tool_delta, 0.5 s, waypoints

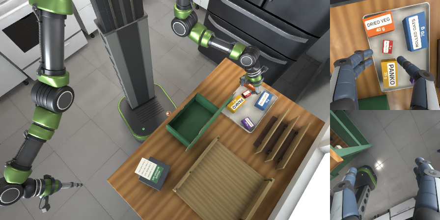R -452 901 8, -1 100 -8, -96 -3 -28, 126, tips 0 -75 146, 12 74 147, -12 74 147. L 464 896 528, 20 97 12, 52 0 -85, 53, tips 0 36 145, 12 -35 147, -12 -35 147. Base. Camera 993, 0 92 40, 100 0 0

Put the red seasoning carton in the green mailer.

R501500500 L505509570500500500501t500500500i500499500m500499500 B500500500
